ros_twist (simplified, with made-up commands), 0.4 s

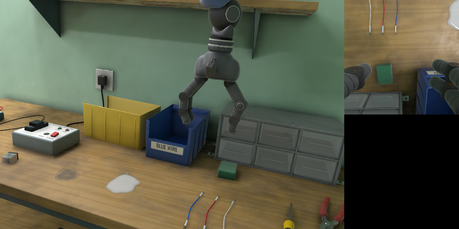R 753 56 180, -2 1 -100, -66 75 2, 96, tips 0 -60 177, 15 58 178, -15 58 178. Camera 345 -556 406, 42 86 -29, 91 -42 8

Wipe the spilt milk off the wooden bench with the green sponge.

twist: {linear: {x: 0.155, y: -0.018, z: -0.159}, angular: {x: 0.00, y: -0.02, z: 0.25}}
gripper: {position: 0.096}
thumb: {thumb_x: 0.000, thumb_y: 0.000, thumb_z: 0.000}
index: {index_x: 0.000, index_y: 0.000, index_z: 0.000}
middle: {middle_x: 0.000, middle_y: 0.000, middle_z: 0.000}
